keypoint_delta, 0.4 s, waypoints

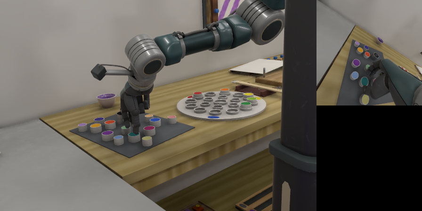R -89 326 849, -1 100 0, -33 0 94, 33, tips 15 23 124, 24 71 125, 6 71 126, -10 40 66, -21 39 60. Base. Camera 372, -2 31 95, 100 7 0

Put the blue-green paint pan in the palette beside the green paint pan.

R500515500500499500500499500t500500500i500500500m500500500r500500500l500500500 B500500500
